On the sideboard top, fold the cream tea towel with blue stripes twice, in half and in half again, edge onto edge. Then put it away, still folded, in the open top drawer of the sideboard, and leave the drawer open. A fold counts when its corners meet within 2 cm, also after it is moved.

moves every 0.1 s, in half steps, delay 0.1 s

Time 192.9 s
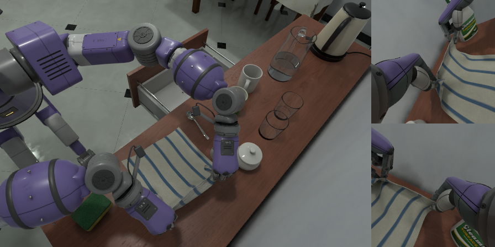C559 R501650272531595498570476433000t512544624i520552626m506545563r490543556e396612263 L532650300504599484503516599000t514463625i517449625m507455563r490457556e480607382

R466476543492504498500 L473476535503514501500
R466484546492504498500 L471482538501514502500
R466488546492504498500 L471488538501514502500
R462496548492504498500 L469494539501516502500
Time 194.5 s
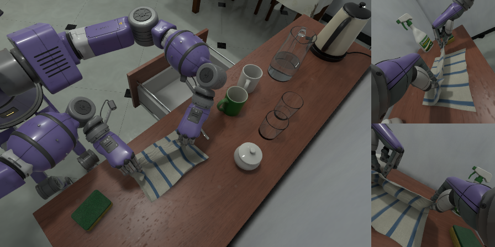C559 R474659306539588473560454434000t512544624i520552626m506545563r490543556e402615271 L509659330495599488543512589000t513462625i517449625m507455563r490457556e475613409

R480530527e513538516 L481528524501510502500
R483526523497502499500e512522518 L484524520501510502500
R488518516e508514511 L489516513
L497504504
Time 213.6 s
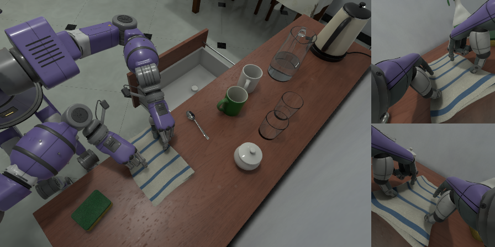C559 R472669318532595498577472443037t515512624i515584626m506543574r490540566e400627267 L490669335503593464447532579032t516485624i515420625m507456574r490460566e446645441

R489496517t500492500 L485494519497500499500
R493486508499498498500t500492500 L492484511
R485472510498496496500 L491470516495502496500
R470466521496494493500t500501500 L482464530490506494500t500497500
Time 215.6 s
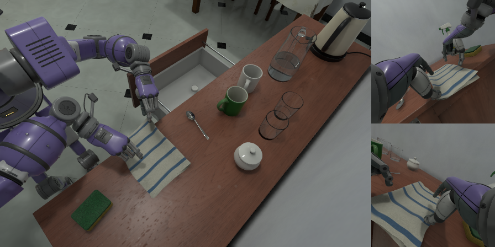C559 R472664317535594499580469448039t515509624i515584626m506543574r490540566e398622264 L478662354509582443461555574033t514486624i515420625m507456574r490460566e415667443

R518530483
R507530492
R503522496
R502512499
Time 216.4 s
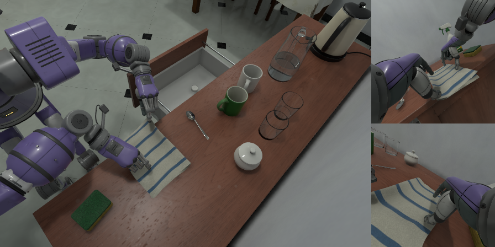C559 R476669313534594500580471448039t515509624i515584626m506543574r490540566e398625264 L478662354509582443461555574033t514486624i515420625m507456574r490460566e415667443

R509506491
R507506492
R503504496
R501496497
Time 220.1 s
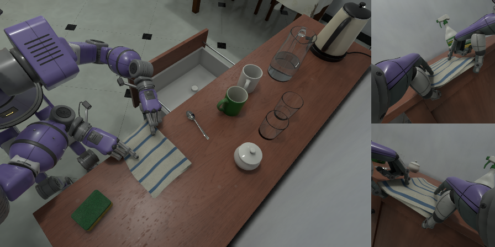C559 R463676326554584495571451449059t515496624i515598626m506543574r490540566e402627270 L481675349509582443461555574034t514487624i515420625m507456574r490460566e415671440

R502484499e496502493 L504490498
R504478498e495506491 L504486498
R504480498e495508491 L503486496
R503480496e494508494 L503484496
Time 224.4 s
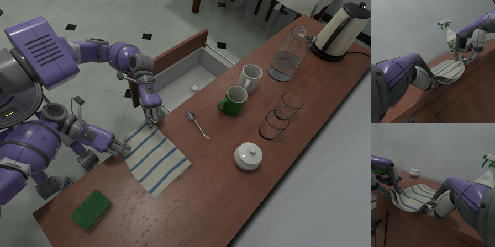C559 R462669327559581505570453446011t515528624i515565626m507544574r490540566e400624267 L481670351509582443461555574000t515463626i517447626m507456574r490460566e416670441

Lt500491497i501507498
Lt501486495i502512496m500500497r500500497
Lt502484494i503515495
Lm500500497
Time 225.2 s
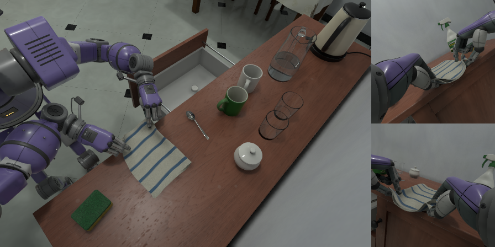C559 R462669327559581505570453446010t515529624i515564626m507544574r490540566e400624267 L481670351509582443461555574000t517463626i519449626m507456568r490460560e416670440

R497500504i500494500 Lm500500497
R498502505t500504500i501494500 Lm500500497r500499497
R498502505t500504500i501494500 Lm500500497r500499498
R496502505t500504500i501494500 Lm500499498
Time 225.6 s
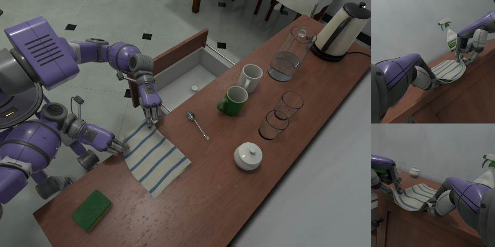C559 R461670328559581505570453446001t515535624i516557626m507544574r490540566e401625268 L481670351509582443461555574000t517463626i519449626m507456564r490458557e416670440

Rt500504500i501494500 Lm500499498r500499499
R496502502t500504500i501494499 Lr500499499
R496502502t500504500i501494498e503494505
Rt500505500i501494498
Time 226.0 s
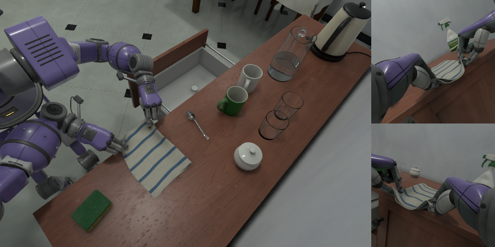C559 R460670329559581505570453446000t515537625i517553626m507544574r490540566e401624268 L481670351509582443461555574000t517463626i519449626m507455563r490457556e416670440

Rt500506500
Ri500498500
Rt500508497i500494498r500500499
Rt501512495i501489496m500499497r500500497
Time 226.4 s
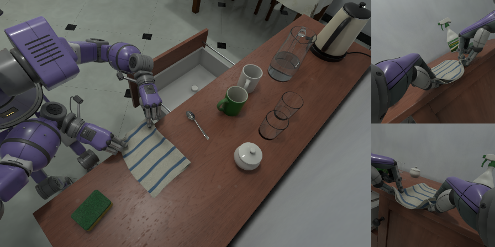C559 R460670329559581505570453446000t514538626i516554626m507544574r490540566e401624269 L481670351509582443461555574000t517463626i519449626m507455563r490457556e416670441

R500498500503500501500t502516494i503485494m500500497 L500498500501500502500
R503486496507500505500t502516495m500500497r500500497e490510485 L503484496505496509500
R502472492514498509500i502486495m500500497r500500497e479514470 L507472492510492515500
R505464488517496511500m500500497e476496468 L510464490514490517500
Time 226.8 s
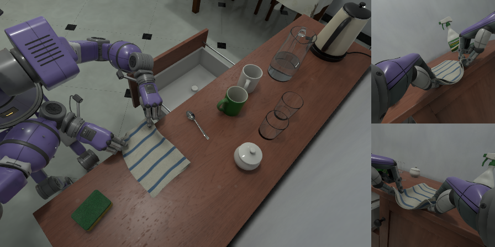C559 R461667328556582510571458444000t516538625i518553626m507544570r490540562e399625265 L482667350505584446456550575000t517463626i519449626m507455563r490457556e421666442

R505466488518496513500m500500497r500500497e476480468 L510464490515492519500
R507464487518496513500m500500497r500500497 L510462490514492522500
R507464483520496512500m500500497 L511462487514490522500
R509462479520494512500m500500497r500501497 L514462483514490522500
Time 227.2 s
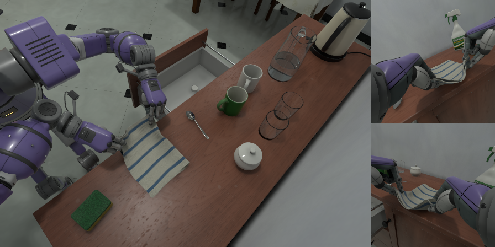C559 R461660326548585523576473441000t515537625i516552626m507544566r490540559e394622259 L483660348495589456445535576000t517463626i519449626m507455563r490457556e434656443

R513460477523494513500m500500497 L517460482513492525500
R518464474523494513500m500501498 L520464478513492525500
R520470469523492513500m500501498r500501499 L524470473513492525500
R524480464522492511500 L527480470511494524500
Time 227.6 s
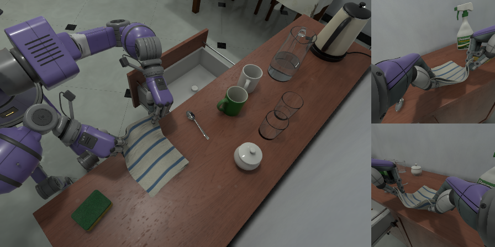C559 R464652321538584538581489442000t515537625i516552626m507545563r490541557e387620252 L487652344482591464436517575000t516463626i519449626m507455563r490457556e448643440

R527488465519494510500r500502499 L529488469508494523500
R528492464518494508500 L530492468507494521500
R526494468514494506500 L528494471507496517500
R515496478511498503500 L517496482505498509500
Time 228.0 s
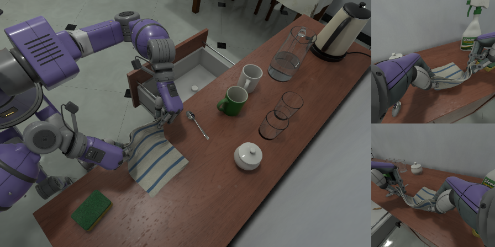C559 R470650314531580552584503446000t515537625i516552626m507545563r490543556e383622249 L493650337468589469432501573000t516463626i519449626m507455563r490457556e458631434

L505500493502498504500
R501500502500500500500 L500500500
hold
R500500500
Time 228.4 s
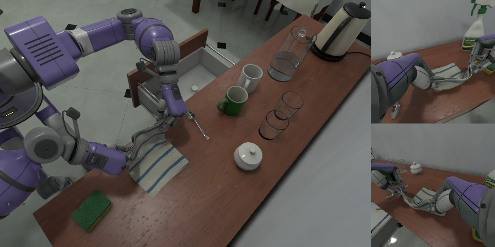C559 R470650314530580552584504446000t515537625i516552626m507545563r490543556e382622248 L493650337467589469431500573000t516463626i519449626m507455563r490457556e459630433

hold
R501500497 L502500499
R511506487502502508500 L511506487510502506500
R521512475505502518500 L522512472517504511500
R528514467507502521500 L528516464524504514500
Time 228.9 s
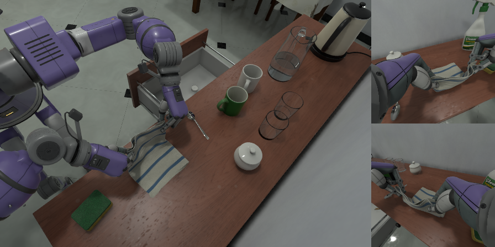C559 R472651311526581553583509445000t515537625i516552626m507545563r490543556e383622249 L495651334463590475432493573000t516463626i519449626m507455563r490457556e463624429

R528516467505502522500 L529516466524502514500
R525516471507502521500 L529516469521502514500
R523518472506502520500 L526520472520502512500
R522520472507504517500 L522522474517502511500
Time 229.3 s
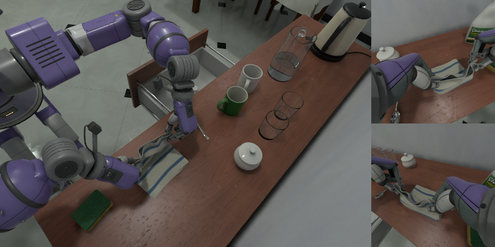C559 R477655305514581557580525445000t515537625i516552626m507545563r490543556e387622252 L501655328454588490436474572000t516463626i519449626m507455563r490457556e471611416

R519522476506504515500 L520522478517502511500e525480441
R518522479505504513500 L519522481515502510500e521486446
R519524481505502513500 L519524481514502509500
R517524482505502513500 L516524480514500509500
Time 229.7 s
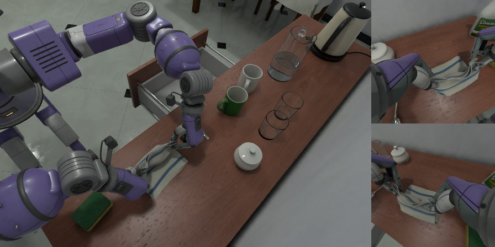C559 R481659301507580560575535444000t515538625i516552626m507545563r490543556e390624255 L505659324447585501439461569000t516463626i519449626m507455563r490457556e476607404

R516524480507504512500 L516526480514500509500
R516524480507504512500 L517526482512500509500
R516522483506502511500 L516522483512500509500
R510514490502502508500 L509514491
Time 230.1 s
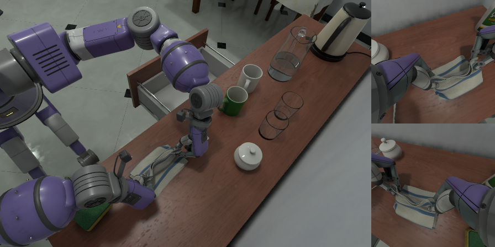C559 R484664297501577564571544445000t515538625i516552626m507545563r490543556e393626258 L508664320441580509443451565000t516463626i519449626m507455563r490457556e479606392

L503504496
hold
R499500498499500498500
R499500498
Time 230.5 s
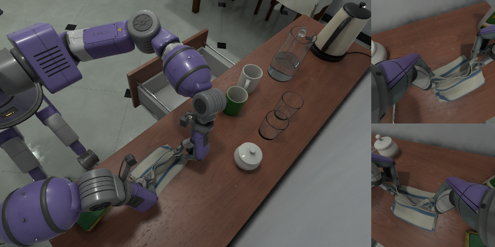C559 R485665296501577564570545445000t515538625i516552626m507545563r490543556e394626259 L508665320440580509443450565000t516463626i519449626m507455563r490457556e479606391

hold
hold
hold
R490490510495498491500 L491490512492500493500
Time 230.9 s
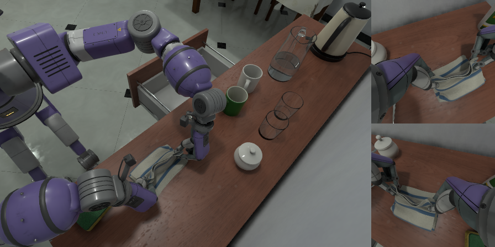C559 R485665296501577564570545444000t515538625i516552626m507545563r490543556e394626259 L508665320441580509443450565000t516463626i519449626m507455563r490457556e479606391

R478478523491496482500 L478478528482500487500
R471472531490496478500 L471470534477498483500
R471474531490494478500 L471472534477498483500
R470480530490494478500 L471478531475498484500
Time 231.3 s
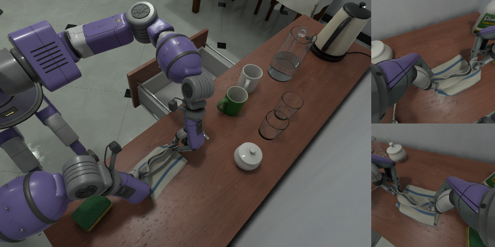C559 R480660301510581558577531444000t515538625i516552626m507545563r490543556e388624253 L503660325450587497437466570000t516463626i519449626m507455563r490457556e474609409

R470480532492496477500 L469480535474498485500
R466482534492498477500 L467482536475498484500
R466488534492496477500 L467486536475498484500
R467494531490498478500 L466492534475498484500
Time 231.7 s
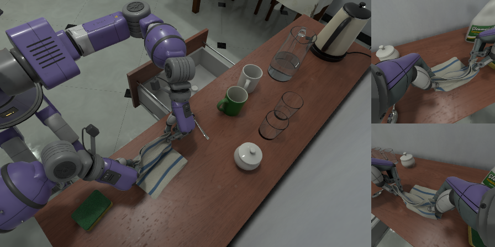C559 R473657308523581553582513445000t515537625i516552626m507545563r490543556e383624249 L497656332461590479433488573000t516463626i519449626m507455563r490457556e465621426

R470498532490500481500 L466496534480498484500
R470500532489500483500e496496497 L468500533484500483500
R471506531486502487500 L470504530486504483500
R474508528485504490500 L471508527490506481500
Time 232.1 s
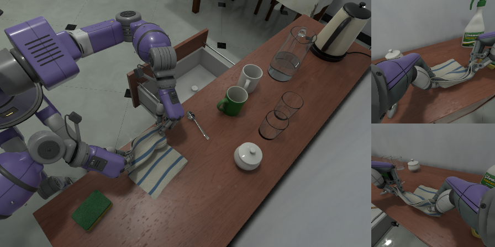C559 R468657314534582546583498444000t515537625i516552626m507545563r490543556e382624248 L491656338473591467433507574000t516463626i519449626m507455563r490457556e455636436

R475512529484506491500 L471512527491506480500e448550530
R475512529482506492500 L473514526491504480500
R478512526485506492500 L477512524493504483500
R488508516491502496500 L485508515497504490500
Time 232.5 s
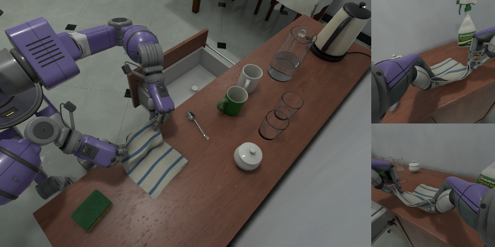C559 R462659320542584534579485441000t515537625i516552626m507545563r490543556e386624251 L485659344486591462438522575000t516463626i519449626m507455563r490457556e444646442

hold
R500500500
hold
hold
R493506508494502497500 L493504508496502493500
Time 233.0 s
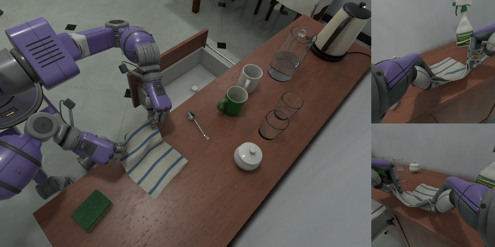C559 R462659320541585534580484442000t515537625i516552626m507545563r490543556e387623252 L485659344486592462438522576000t516463626i519449626m507455563r490457556e443648442

R485510515487504493500 L483510516491504487500
R482512521486504491500 L479512520490506485500
R484512520486504491500 L481512519491506484500
R484512517487504493500 L482512517492506486500
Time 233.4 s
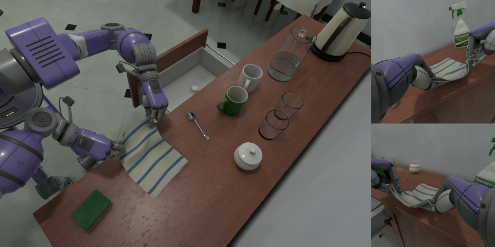C559 R460661323546585526577476441000t515537625i516552626m507545563r490543556e391624256 L482661347493590457443531576000t516463625i519449626m507455563r490457556e433655444

R484510517487504493500 L483512516492504486500
R491506512 L488506511
R496502502 L497502504
R506492490505500502500 L508492493503498510500
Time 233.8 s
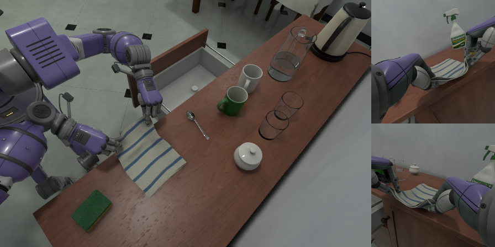C559 R457663326550584519575469441000t515537625i516552626m507545563r490543556e394624259 L479663350499589454448539576000t515462625i519449626m507455563r490457556e426660444

R515484481514500504500 L517484484505496518500
R520480478517502507500 L521480480505492522500
R518482479517502507500 L522482481505492522500
R518482479518500504500 L522482481505492522500
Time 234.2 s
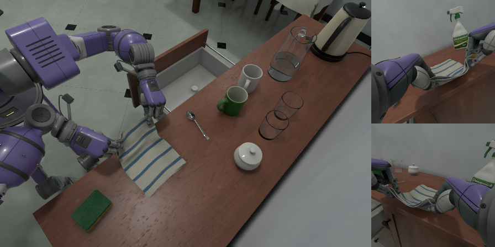C559 R460660323547584526575477438000t515537625i516552626m507545563r490543556e390624255 L482660347490589456440530575000t515462625i519449626m507455563r490457556e437653443

R519484476518498504500 L521482480506494520500
R520484473517498507500 L523486479506494520500
R521486475517498507500 L524488478506494520500
R521490475514498504500 L524490478505494518500
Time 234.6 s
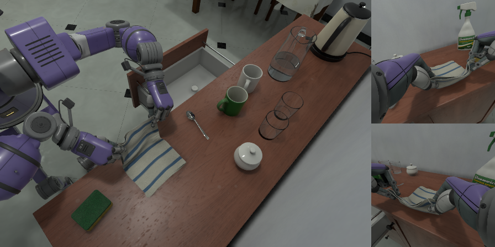C559 R464656318544582537577488437000t515537625i516552626m507545563r490543556e385624250 L487656343478589460433517573000t515462625i520449626m507455563r490457556e447644440

R522494474513498502500 L522494477503496514500
R522498474511498503500 L522496477502496512500
R519498476510498501500 L523498479501498511500
R510498485505498502500 L514500488
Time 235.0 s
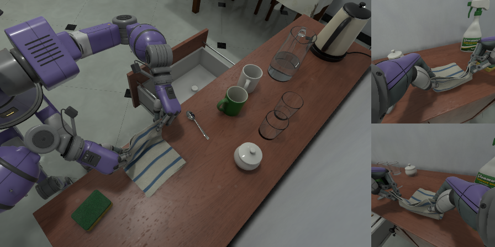C559 R468655313541579545578496437000t515537625i516552626m507545563r490543556e382626248 L491655338470587461430507571000t515462625i520449626m507455563r490457556e455637437

L505500497
L500500500500498500500
hold
L500500500500500500500
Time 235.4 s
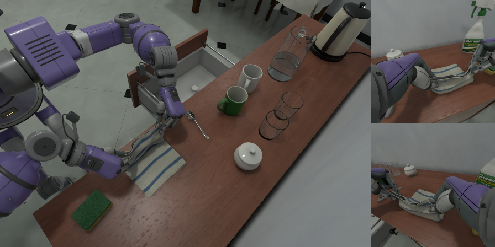C559 R469655312540579547578497438000t515537625i516552626m507545563r490543556e381626248 L492655337468586461429506571000t515462625i520449626m507455563r490457556e455636436

hold
hold
hold
hold
R512504489503500510500 L509504486510502506500
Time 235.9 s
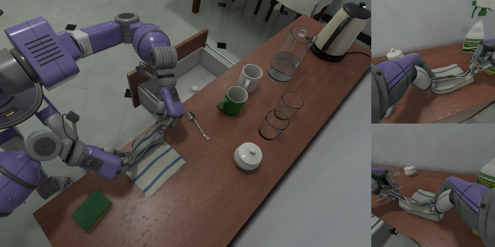C559 R469655312540579547578497438000t515537625i516552626m507545563r490543556e381626248 L492655337468586461430506571000t515462625i520449626m507455563r490457556e455636436

R520508478507498521500 L520508473523504513500
R525510471509498525500 L527512465528506514500
R525512471509498525500 L525512466528506514500
R523510476510498522500 L522512470525506514500
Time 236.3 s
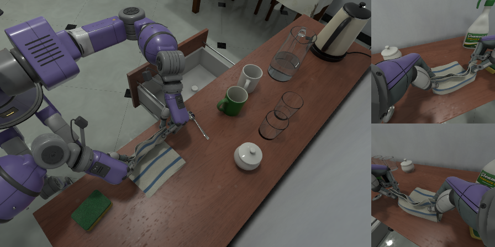C559 R473657307527582551578513439000t515537625i516552626m507545563r490543556e383624249 L496657332459588478433487573000t515462625i520449626m507455563r490457556e465621427

R522512477509498520500 L523514472525504512500
R519514476508498519500 L521516475520502512500
R518516479507500517500 L519514476517502511500
R517516482506500515500 L518516479516502509500
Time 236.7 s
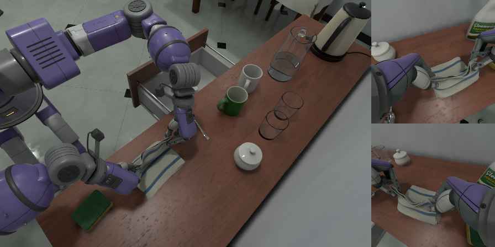C559 R477660303516581556576526441000t515537625i516552626m507545563r490543556e386624251 L500660327451587491436471571000t515462625i520449626m507455563r490457556e472610413

R516518483508500514500 L516518480516502509500
R516518483508500514500 L516518480516502509500
R516518483508500514500 L516518480516502509500
R516516483508500514500 L516518480516502509500
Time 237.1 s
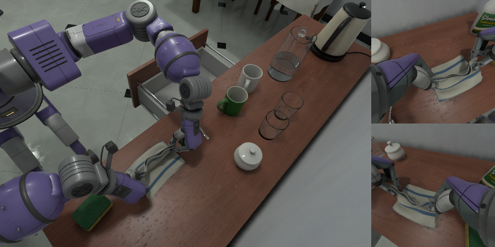C559 R480663299507579561573537443000t515538625i516552626m507545563r490543556e390626254 L503663323444583503440458568000t515462625i520449626m507455563r490457556e476605400

R514516483507502512500 L515518481514500509500
R509510491 L509510486507500505500t501484495
R503504496501500502500
hold
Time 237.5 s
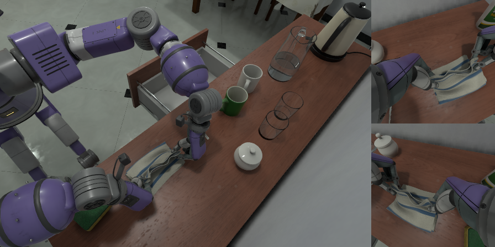C559 R482666297502577564570545444000t515538625i516552626m507545563r490543556e392627257 L506666320440580509443449565000t515462625i520449626m507455563r490457556e478605392

L501500502
hold
hold
L500500500
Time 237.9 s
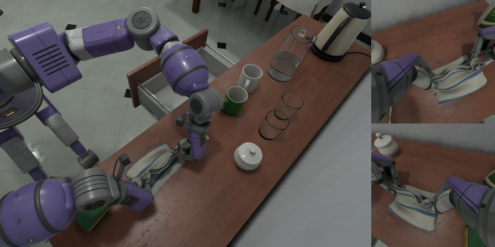C559 R482666297501577564570545444000t515538625i516552626m507545563r490543556e392627257 L506666320440580509443450565000t515462625i520448626m507455563r490457556e478605393

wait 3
R504506495501500502500 L501508497501500502500
R507512492 L500514496503500501500
R507516492502500504500 L502518495503500501500
R505516493 L502518495503500501500
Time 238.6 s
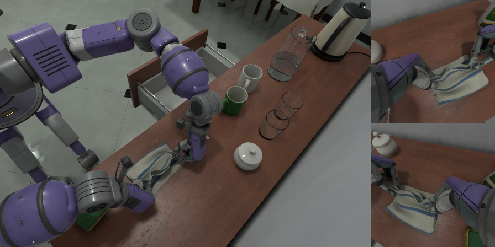C559 R483668296500576564569546445000t515538625i516552626m507545563r490543556e392628257 L506668320440579510443449564000t515462625i520448626m507455563r490457556e479605391

R507516492501500502500 L502520495504502503500
R507514492501500502500 L500518496
R504510495 L499514498501500502500
L500504500
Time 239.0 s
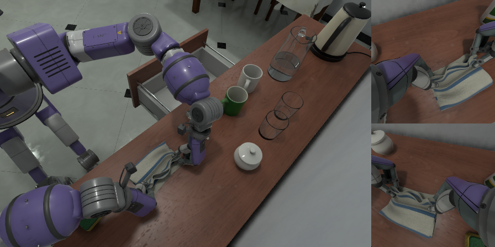C559 R484671294499576565569548445000t515538625i516552626m507545563r490543556e393629259 L506672319439578512444447564000t515462625i520448626m507455563r490457556e479606388

hold
hold
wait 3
R498498501 L499496503
R497496504 L497492506
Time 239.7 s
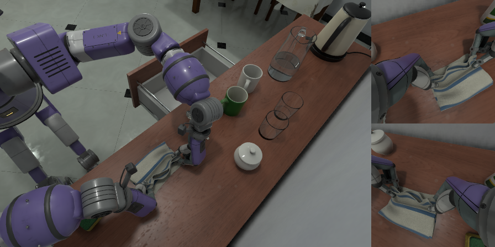C559 R484671294499576565569548445000t515538625i516552626m507545563r490543556e393629258 L506671319439578512444447564000t515462625i520448626m507455563r490457556e479606389

R496496505 L493494508
R494498506 L491498509
R493500504 L490502510
R493502504 L491502512
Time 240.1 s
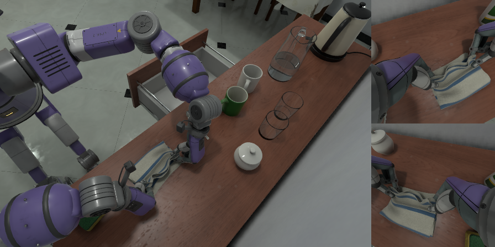C559 R483670296499576565569548445000t515538625i516552626m507545563r490543556e393629258 L504670321439578512444447564000t515462625i520448626m507455563r490457556e479606391

R495500503
hold
R500500500
hold
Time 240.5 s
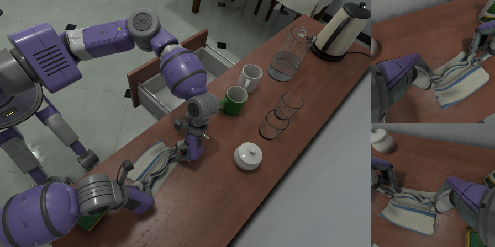C559 R482670296499576565569548445000t515538625i516552626m507545563r490543556e392629257 L504670322439578512444447564000t515462625i520448626m507455563r490457556e478606393

hold
hold
L496498500497498495500t501486495i499512495m500500501r500500501
L491496500494496489500t501495497i499504498m500501505r500501504
L490496503490494485500t501504499i498493500m500502508r500503507
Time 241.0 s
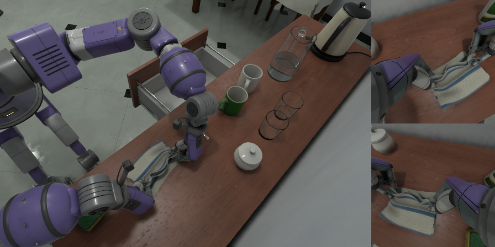C559 R482670296499576565569548445000t515538625i516552626m507545563r490543556e392629257 L503670322441580509442450564000t514462625i517447626m507456564r490457557e478605395

L494496506487490480500t502507499i498490499m500500506r500501506
L497494506486490478500t501507500i497489499m499500506r500501506
L497494506485490476500i498494500m499500505r500500504e485518556
L498498505485490476500t500502500m500500502
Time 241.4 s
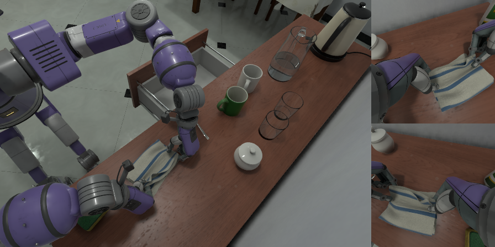C559 R482670296499576565569548445000t515538625i516552626m507545563r490543556e392629257 L502670322454589498431466564007t515469624i515437625m506457573r490459565e475607406

L499500503485490476500m500500502
L501502502486490478500i500501500
L500502500486492478500m500500501
L500504500487492480500
